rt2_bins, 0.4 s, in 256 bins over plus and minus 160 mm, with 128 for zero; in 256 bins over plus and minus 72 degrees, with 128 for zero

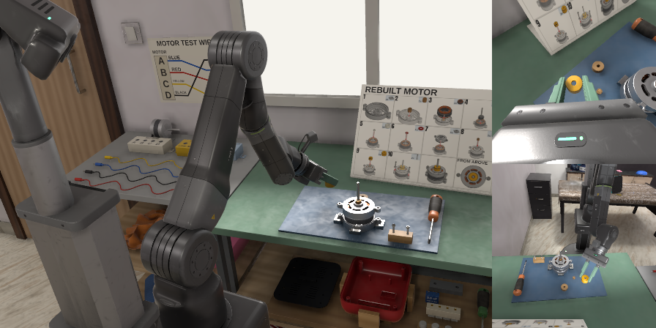R 654 -96 75, 63 -43 -64, -56 -83 0, 32. Base. Camera -550 -576 813, 75 48 -45, 48 -87 -13

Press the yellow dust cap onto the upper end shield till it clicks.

0 93 86 176 128 128 114 204 128 128 128
